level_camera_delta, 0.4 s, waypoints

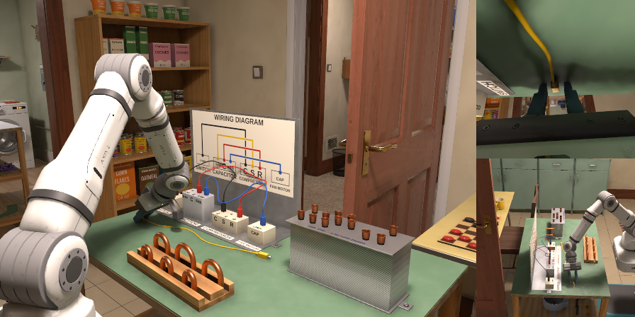R -305 461 1190, -58 71 40, -56 1 -83, 26. Base. Camera 1296, 0 23 97, 100 1 0

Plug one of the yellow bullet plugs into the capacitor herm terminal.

R500500500500500500474 B500500500
